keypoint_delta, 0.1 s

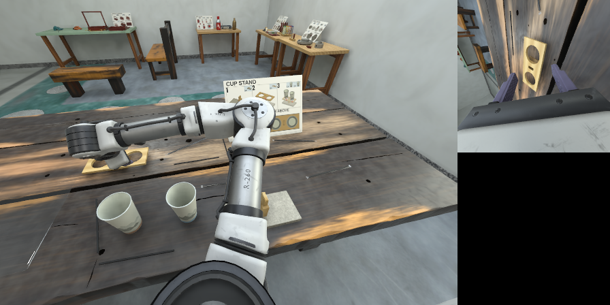R -364 392 417, -27 73 63, 47 67 -58, 70. Base. Camera 563, 0 68 73, 100 0 0

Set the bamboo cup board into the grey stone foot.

R461520510481495492526483534
